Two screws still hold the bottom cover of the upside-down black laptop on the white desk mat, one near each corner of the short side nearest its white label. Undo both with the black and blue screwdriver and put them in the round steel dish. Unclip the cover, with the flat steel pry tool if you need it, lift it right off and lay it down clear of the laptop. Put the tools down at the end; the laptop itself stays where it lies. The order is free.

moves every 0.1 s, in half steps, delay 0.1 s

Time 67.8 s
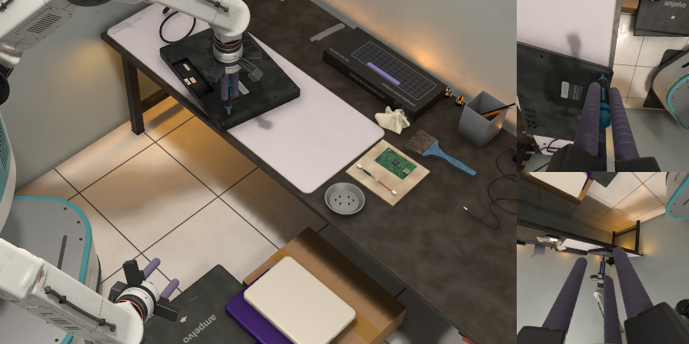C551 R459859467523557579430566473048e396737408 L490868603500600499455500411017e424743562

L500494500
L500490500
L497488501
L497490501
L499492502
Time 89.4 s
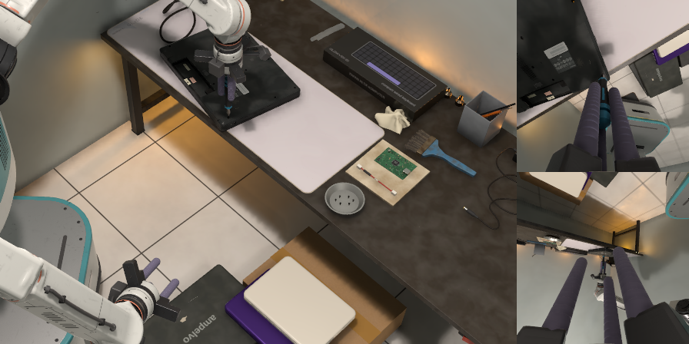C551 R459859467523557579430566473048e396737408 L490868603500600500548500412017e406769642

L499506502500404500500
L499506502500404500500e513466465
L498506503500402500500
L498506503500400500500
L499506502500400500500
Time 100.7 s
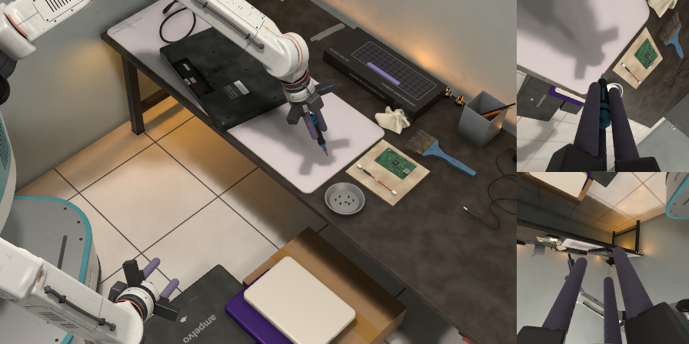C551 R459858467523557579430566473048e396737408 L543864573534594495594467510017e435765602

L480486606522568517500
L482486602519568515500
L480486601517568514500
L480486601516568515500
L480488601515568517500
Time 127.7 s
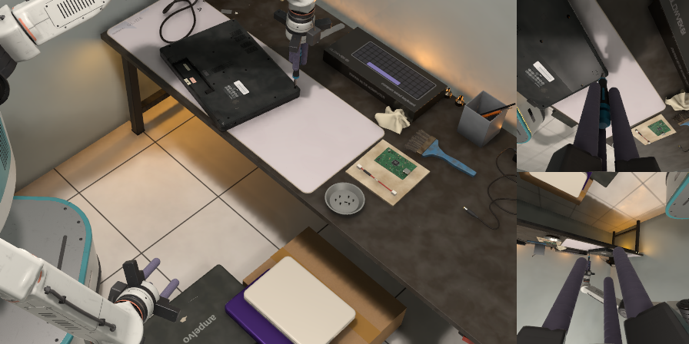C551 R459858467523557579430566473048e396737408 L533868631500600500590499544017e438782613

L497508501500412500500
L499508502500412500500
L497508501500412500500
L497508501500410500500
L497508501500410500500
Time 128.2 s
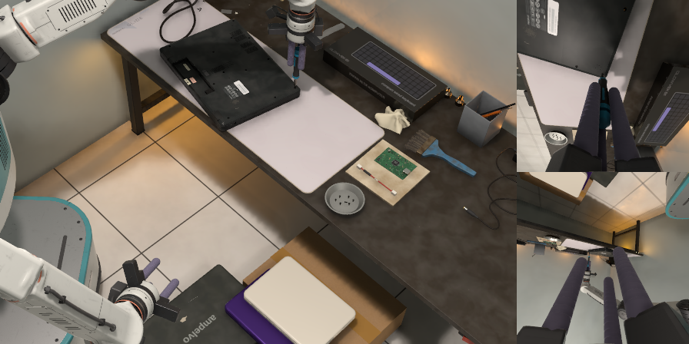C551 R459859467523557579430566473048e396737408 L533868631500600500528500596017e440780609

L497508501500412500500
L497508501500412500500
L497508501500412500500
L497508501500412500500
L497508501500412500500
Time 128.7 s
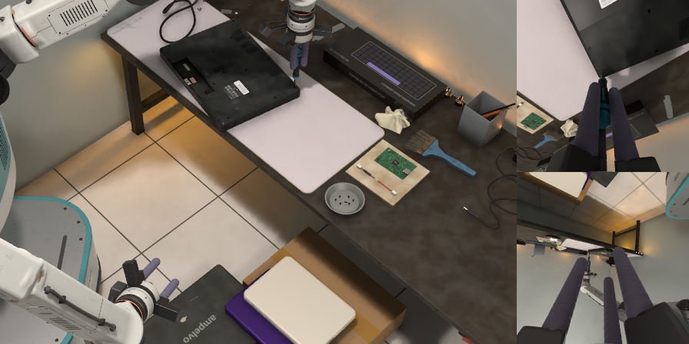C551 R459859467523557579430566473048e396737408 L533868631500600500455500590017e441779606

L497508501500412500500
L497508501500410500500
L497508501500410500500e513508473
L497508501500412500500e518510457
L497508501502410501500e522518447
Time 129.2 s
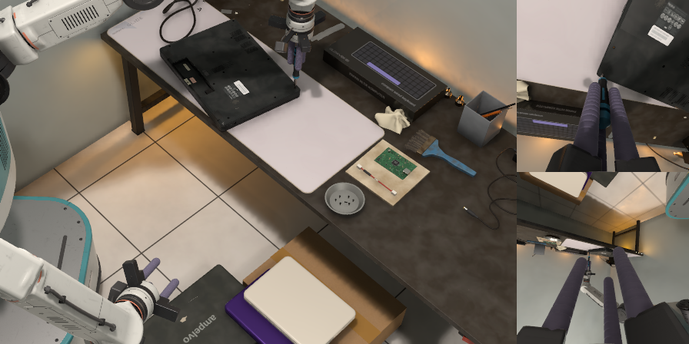C551 R459858467523557579430566473048e396737408 L533868631500600500404500527017e442779601

L497508501502406501500e521522445
L497506501502416501500e519524453
L497502501502452501500
L499500502502496501500
L497500501500546500500e494498520
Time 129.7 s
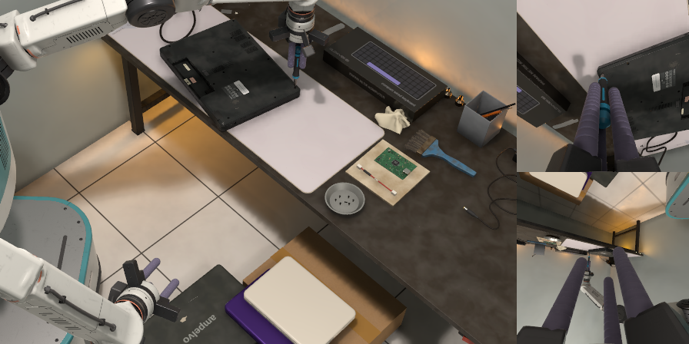C551 R459859467523557579430566473048e396737408 L533868631500600500410500457017e446781590

L497500501500580500500e487492542
L499500502498590499500e484496551
L499500502498590499500e486502548
L499498502500588500500
L498498499500586500500
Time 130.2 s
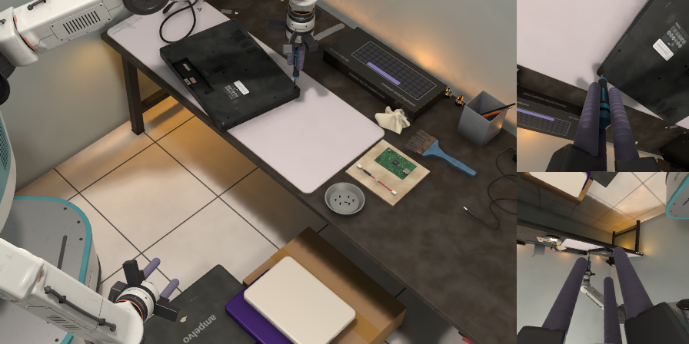C551 R459859467523557579430566473048e396737408 L533868631500600500402500522017e443779600

L498502499500586500500
L497502501500586500500
L497502501500586500500
L497502501500588500500
L499502502500588500500
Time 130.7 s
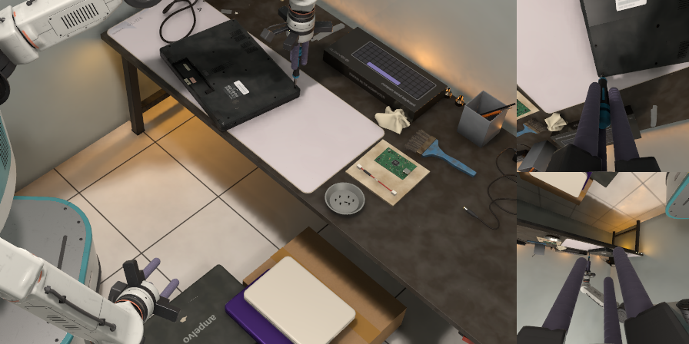C551 R459859467523557579430566473048e396737408 L533868631500600500450500587017e441779604

L499502502500588500500
L497502501500588500500
L497500501498586499500
L497500501498586499500
L497502501500586500500
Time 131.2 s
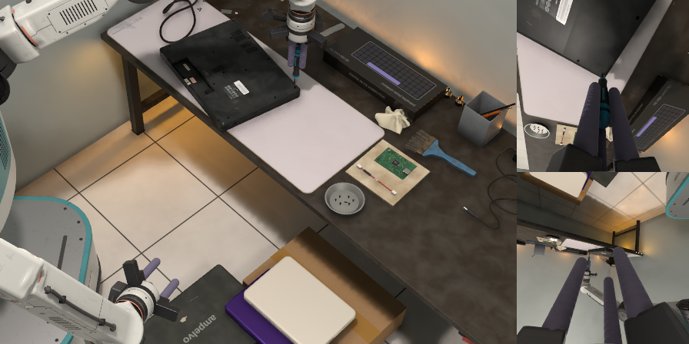C551 R459859467523557579430566473048e396737408 L533868631500600500539500592017e440780609

L497502501500586500500
L499502502500588500500
L499502502500588500500
L497502501500586500500
L498500499500586500500
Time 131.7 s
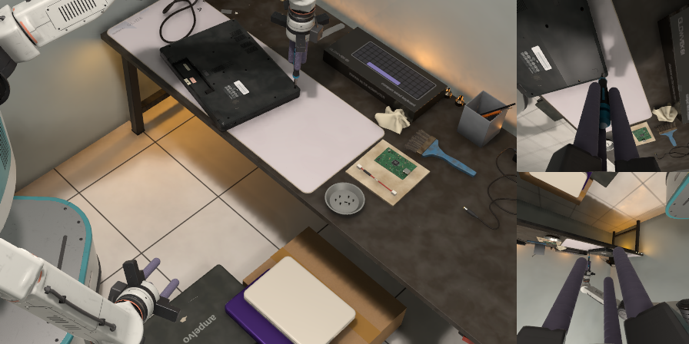C551 R459859467523557579430566473048e396737408 L533868631500600500591500541017e439781612

L498500499500588500500
L497502501500588500500
L497502501500586500500
L497502501500586500500e497518515
L497502501500588500500
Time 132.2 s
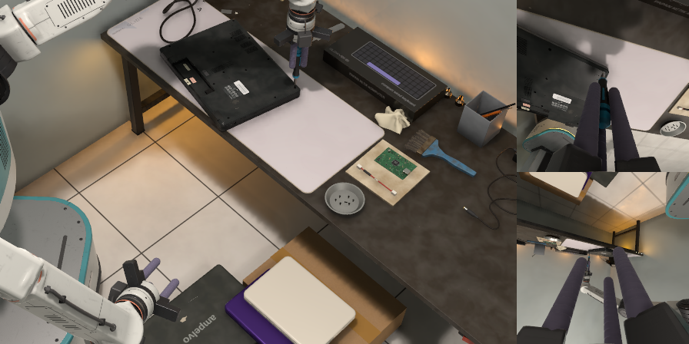C551 R459859467523557579430566473048e396737408 L533868631500600501592500460017e438783615

L499502502498588499500
L497500501498586499500
L497500501500586500500
L497502501500570500500
L497502501500536500500
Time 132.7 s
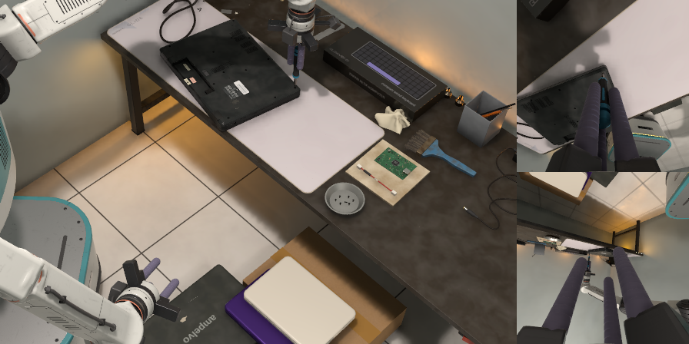C551 R459858467523557579430566473048e396737408 L533868631500600500533500405017e437786619

L497502501e504514500
L500504500
L499506502
hold
hold
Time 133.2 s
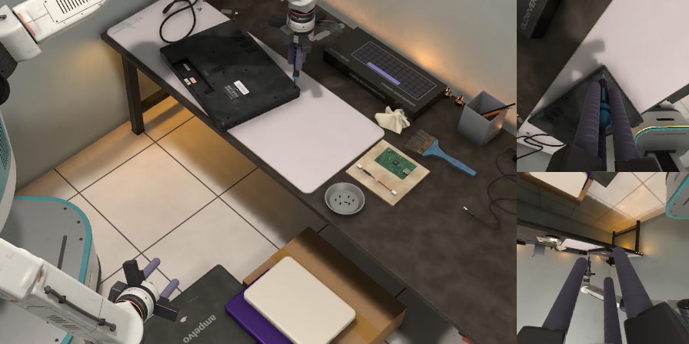C551 R459858467523557579430566473048e396737408 L533868631500600500517500402017e436787620

hold
L497504501500464500500
L497506501500426500500
L497506501500412500500
L499506502500412500500
L499506502500412500500
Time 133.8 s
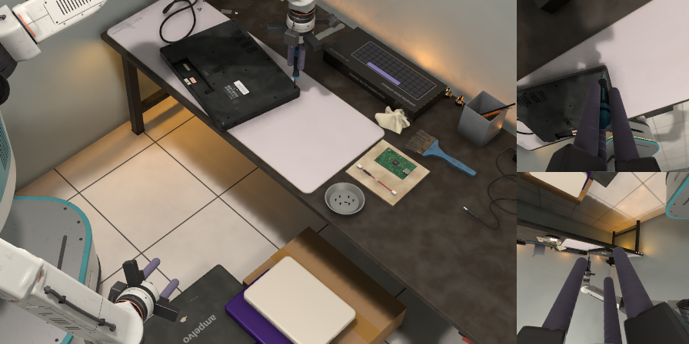C551 R459859467523557579430566473048e396737408 L533868631500600500557500418017e437786618

L497506501500412500500
L497508501501412498500
L497508501500412500500
L499508502500412500500
L497508501500412500500
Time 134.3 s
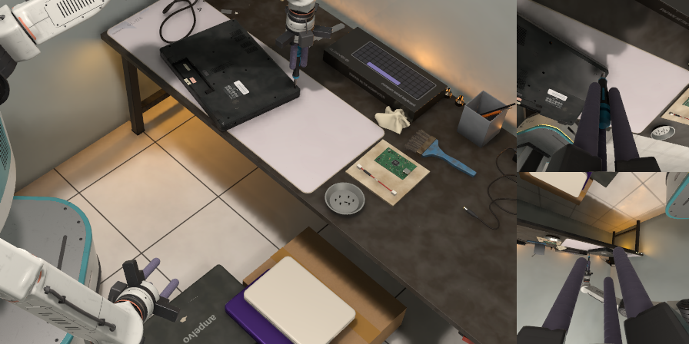C551 R459858467523557579430566473048e396737408 L533868631500600500599500487017e438783615

L497508501500410500500
L497508501500410500500
L497508501500412500500
L497508501500412500500e508506488
L497508501500412500500
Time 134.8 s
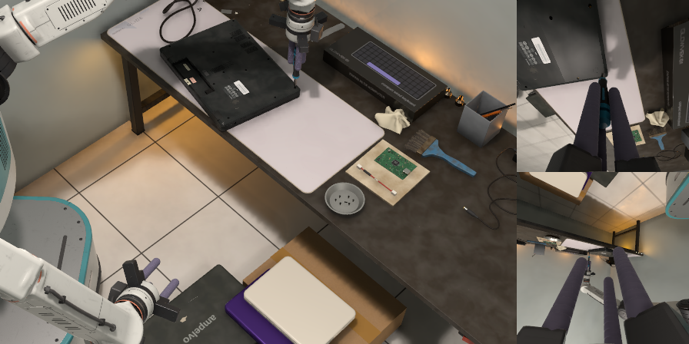C551 R459859467523557579430566473048e396737408 L533868631500600500576500565017e439781611

L497508501500412500500
L497508501500412500500
L497508501500412500500
L497508501500412500500
L497508501500412500500
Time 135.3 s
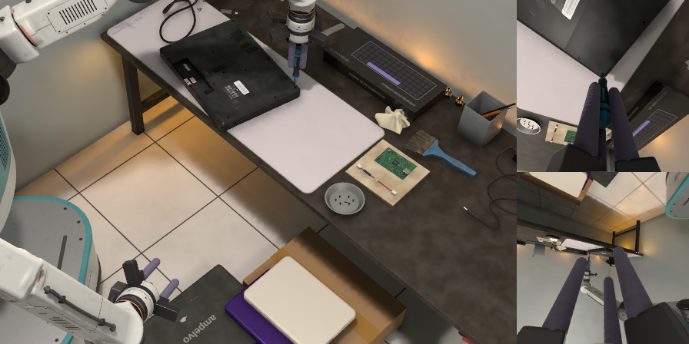C551 R459859467523557579430566473048e396737408 L533868631500600501504499600017e440780608

L497508501500410500500
L497508501498410499500
L497508501500412500500
L497508501500412500500
L497508501500410500500
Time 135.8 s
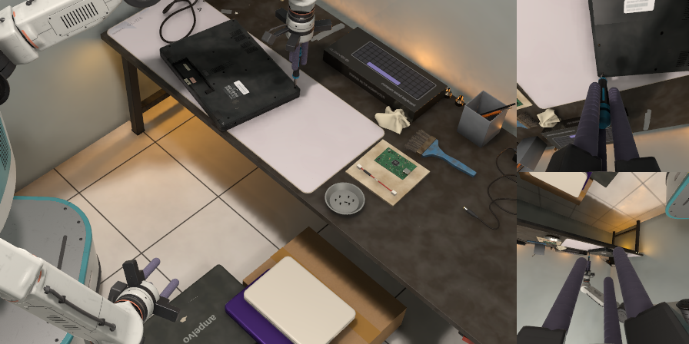C551 R459858467523557579430566473048e396737408 L533868631500600500429500570017e442779604

L497508501500408500500e517510463
L497508501500406500500e522514447
L497508501500404500500e522520443
L497508501502404501500e521526445
L497506501502422501500e518526457
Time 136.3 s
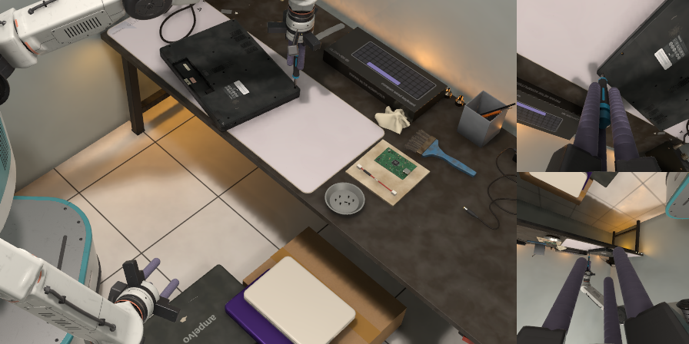C551 R459859467523557579430566473048e396737408 L533868631500600499400500490017e445780594

L499502502502460501500
L499500502500508500500
L497500501500554500500e491492525
L497500501500584500500e485488545
L499500502500594500500e483494553
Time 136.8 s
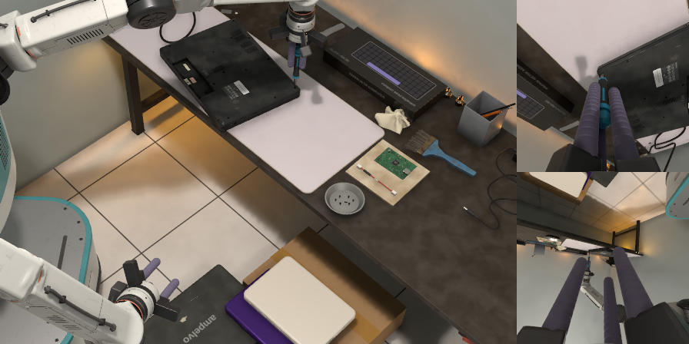C551 R459859467523557579430566473048e396737408 L533868631500600500403500474017e446781591

L499500502500594500500e483500553
L497500501500592500500e484504551
L499500502498588499500
L499500502498586499500e494514527
L497502501500586500500
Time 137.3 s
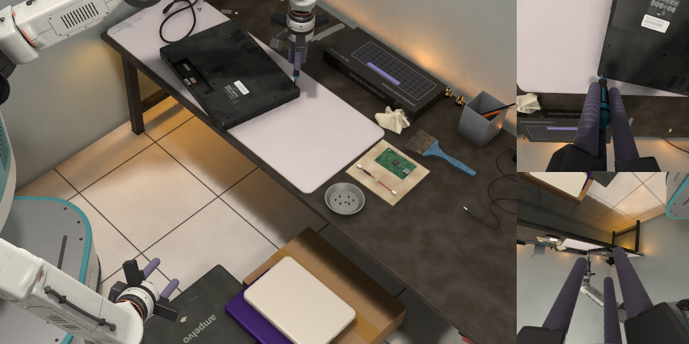C551 R459858467523557579430566473048e396737408 L533868631500600500424500565017e441779606

L496502502500588500500
L497502501500588500500
L497502501500588500500
L497500501500586500500
L499502502500586500500
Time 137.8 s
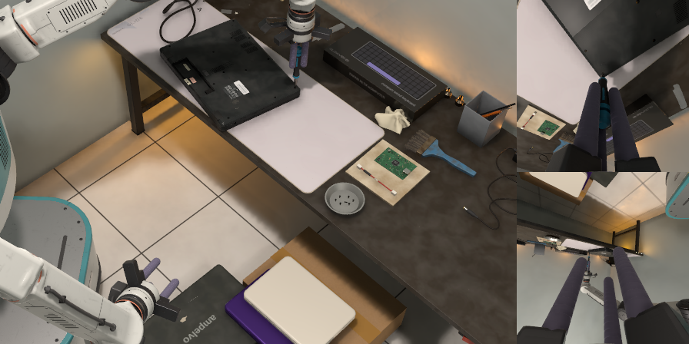C551 R459859467523557579430566473048e396737408 L533868631500600500489500599017e440780609

L500502500500588500500
L497502501500588500500
L497500501500586500500
L497500501500586500500
L497502501500588500500
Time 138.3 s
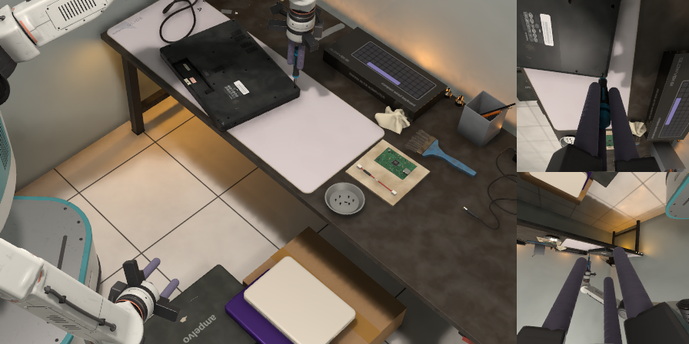C551 R459858467523557579430566473048e396737408 L533868631500600500565500576017e439782612

L497502501498588499500
L498502499498586499500
L498502499500586500500
L497502501500588500500
L499500502500588500500e497520512
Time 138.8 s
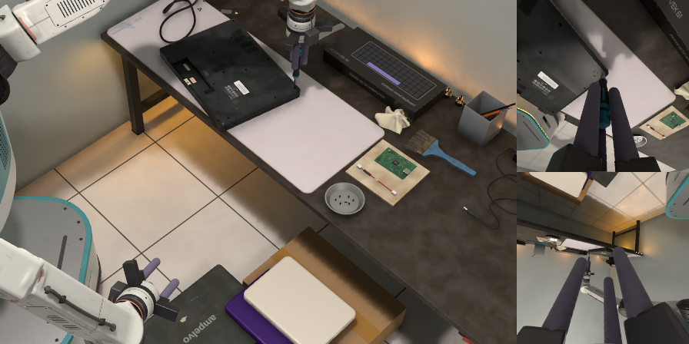C551 R459859467523557579430566473048e396737408 L533868631500600500600500503017e438783615

L499500502500586500500
L496502502500586500500
L498502499498588499500
L497500501498586499500
L497502501500586500500
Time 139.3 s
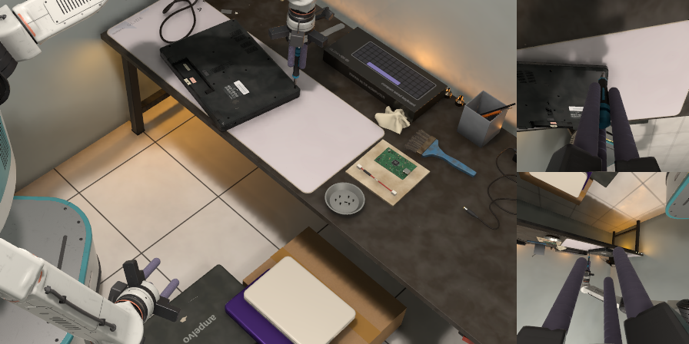C551 R459859467523557579430566473048e396737408 L533868631500600500563500422017e436787620

L497502501500586500500
L497502501500558500500
L497502501500522500500
L497504501
L499504502
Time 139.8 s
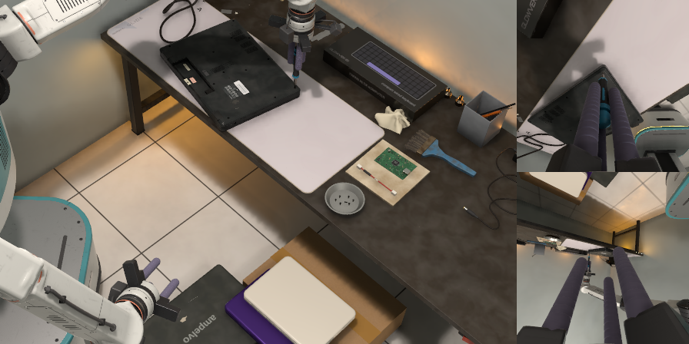C551 R459859467523557579430566473048e396737408 L533868631500600500517500401017e436788621

L499504502
hold
hold
L497504501500462500500
L497506501500426500500
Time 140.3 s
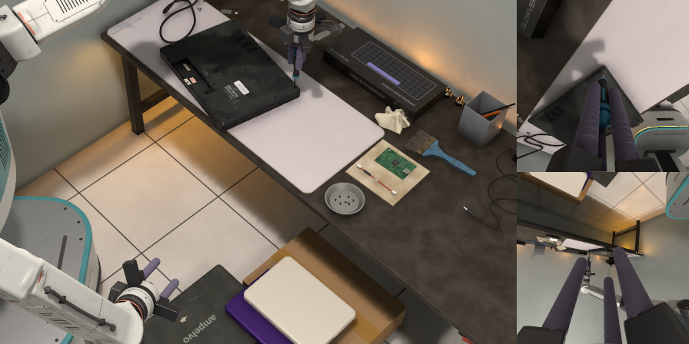C551 R459859467523557579430566473048e396737408 L533868631500600500521500402017e436788620

L497506501500414500500
L497506501500412500500
L497506501500412500500
L497506501500412500500e508502488
L497508501500412500500
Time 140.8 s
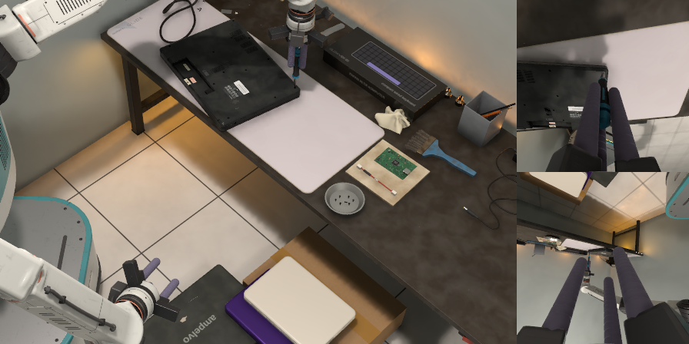C551 R459859467523557579430566473048e396737408 L533868631500600500585500448017e437785618

L497508501500412500500
L499508502500410500500
L499508502502410501500
L497508501502412501500
L497508501500412500500
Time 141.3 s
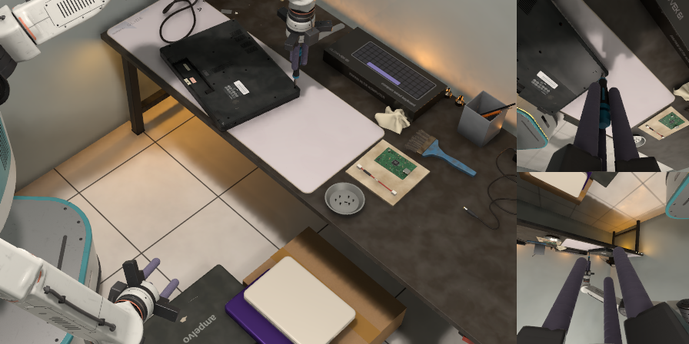C551 R459859467523557579430566473048e396737408 L533868631500600500596500528017e438783614

L497508501500412500500
L497508501500412500500
L497508501500412500500
L497508501500412500500
L497508501500412500500e510504488
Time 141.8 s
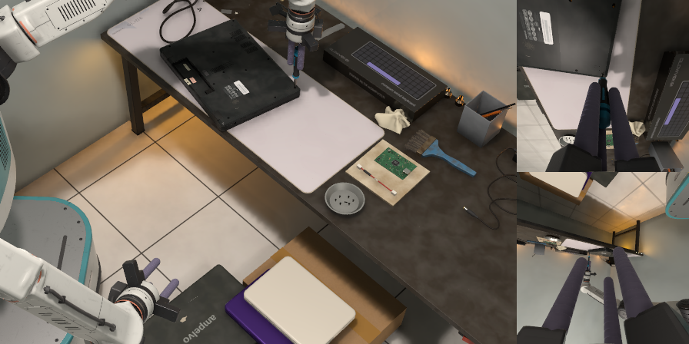C551 R459859467523557579430566473048e396737408 L533868631500600500551500586017e439781612

L497508501500412500500e508504488
L497508501500410500500e509506487
L497508501500410500500
L497508501500412500500
L497508501500412500500
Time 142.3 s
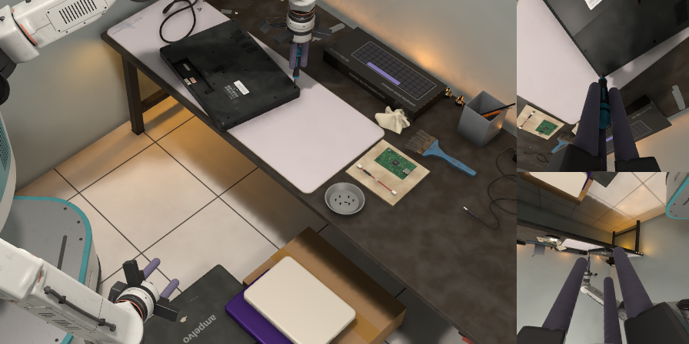C551 R459859467523557579430566473048e396737408 L533868631500600500470500596017e440780609

L497508501500412500500
L497508501500412500500
L497508501500412500500
L497508501500410500500e518508469
L497508501500408500500e523510453
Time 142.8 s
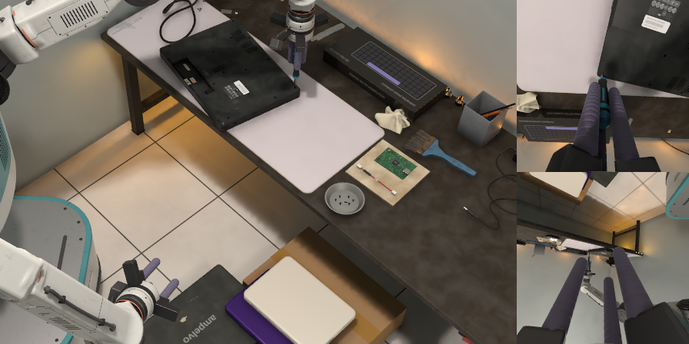C551 R459859467523557579430566473048e396737408 L533868631500600500410500543017e441779604

L497508501502406501500e524516444
L497508501502406501500e525522442
L497506501502420501500e520522451
L497502501502456501500
L499500502502502501500
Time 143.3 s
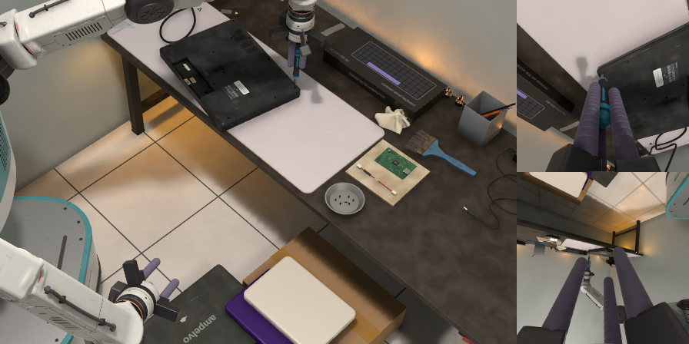C551 R459859467523557579430566473048e396737408 L533868631500600500409500458017e446781591

L499500502500552500500e492500528
L497500501500584500500e485492550
L497500501498592499500e483496553
L499500502498590499500e487506542
L499498502500588500500
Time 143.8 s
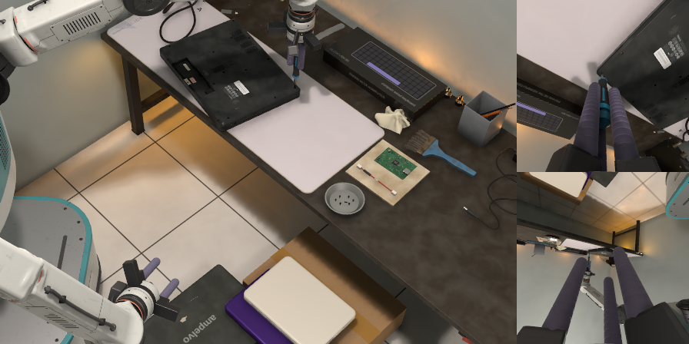C551 R459859467523557579430566473048e396737408 L533868631500600500401500517017e442779601

L497500501500586500500
L497502501500586500500
L497502501500586500500
L498502499500588500500
L497502501500588500500
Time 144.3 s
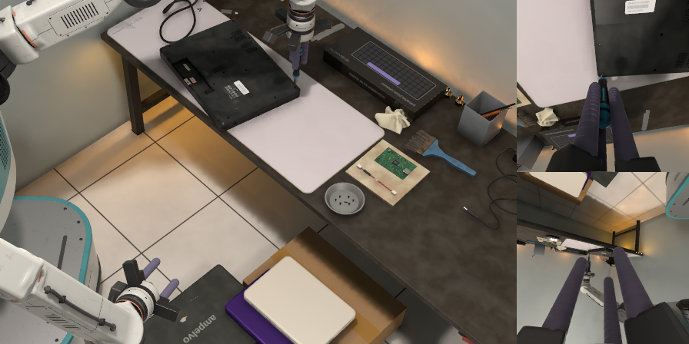C551 R459859467523557579430566473048e396737408 L533868631500600500439500579017e441779604

L499502502500586500500
L499502502500586500500
L497502501500588500500
L497500501498588499500
L498500499498586499500
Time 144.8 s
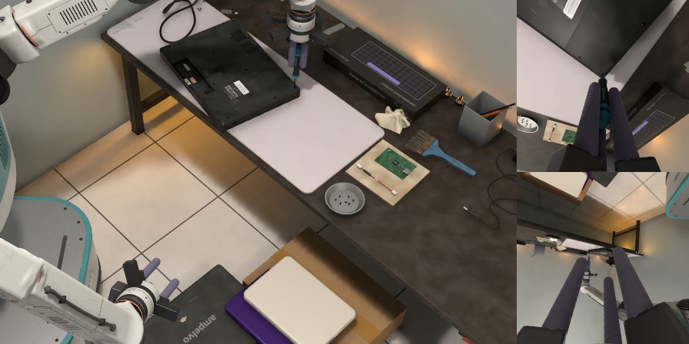C551 R459859467523557579430566473048e396737408 L533868631500600501518499598017e440780608

L497502501500586500500
L498502499500588500500
L499500502500588500500e497518515
L498500503500586500500
L497502501500586500500
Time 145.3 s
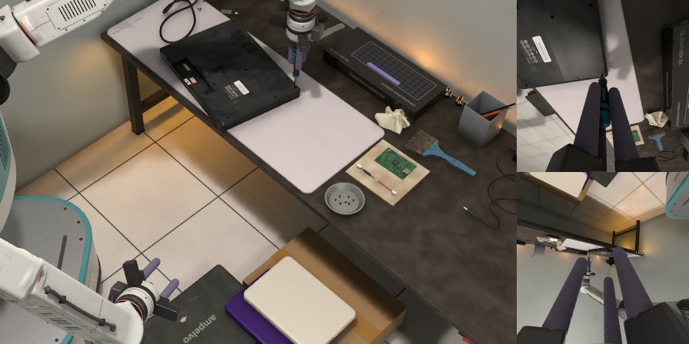C551 R459858467523557579430566473048e396737408 L533868631500600500589500545017e439782613

L498502499500586500500
L498502499500588500500
L497502501500588500500
L497502501498586499500
L497500501498586499500
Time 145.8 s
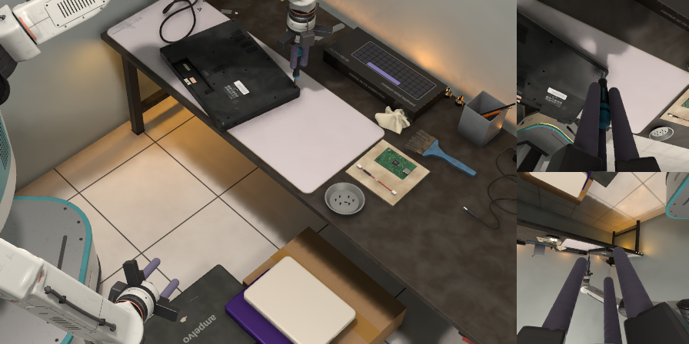C551 R459859467523557579430566473048e396737408 L533868631500600500594500465017e437784616

L497500501500588500500
L497502501500588500500
L497502501500586500500
L497502501500586500500
L499502502500564500500e501520506
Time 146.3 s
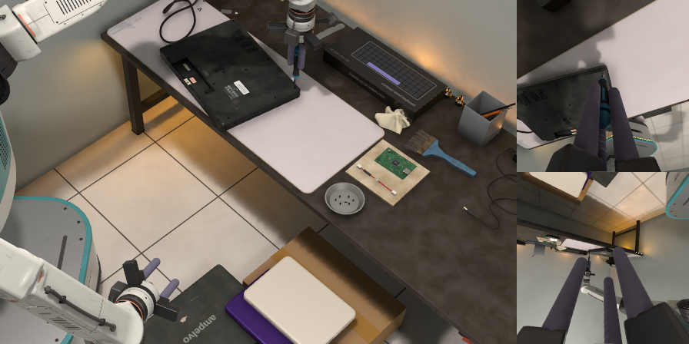C551 R459859467523557579430566473048e396737408 L533868631500600500545500411017e437786619

L499502502500528500500
L497504501500506500500
hold
L497504501
hold
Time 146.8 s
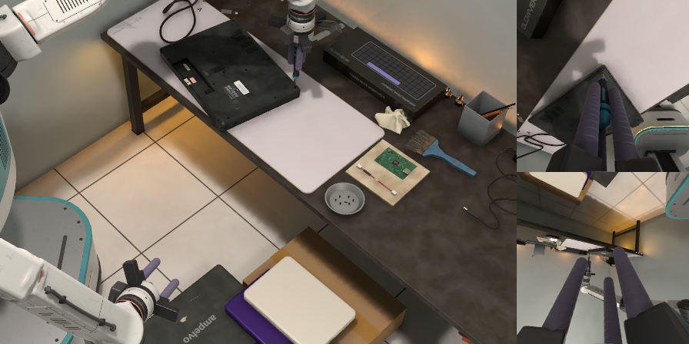C551 R459859467523557579430566473048e396737408 L533868631500600500517500402017e436787620

hold
L499504502500464500500
L499506502500426500500
L499506502500412500500
L497506501500412500500
L497506501501412498500e505498492
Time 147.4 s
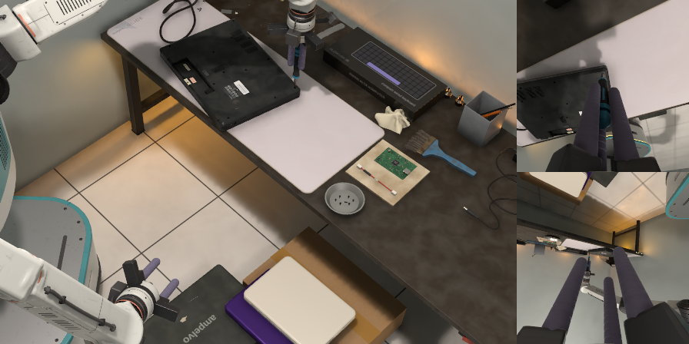C551 R459859467523557579430566473048e396737408 L533868631500600500570500428017e437786618

L497506501500410500500
L499508502500410500500
L497508501500412500500
L497508501500412500500
L497508501500412500500
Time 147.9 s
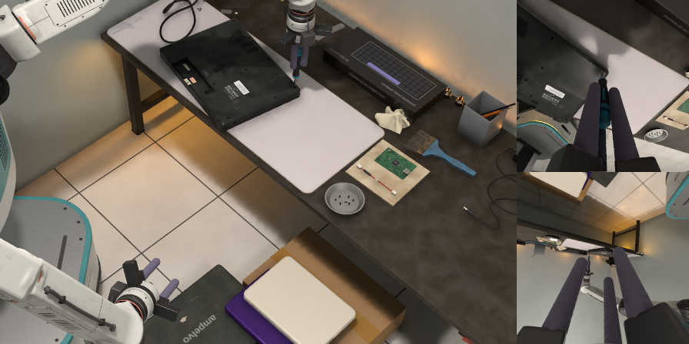C551 R459859467523557579430566473048e396737408 L533868631500600500600500495017e438784616

L497508501500410500500
L497508501500410500500
L497508501500412500500
L497508501502412501500
L497508501500412500500
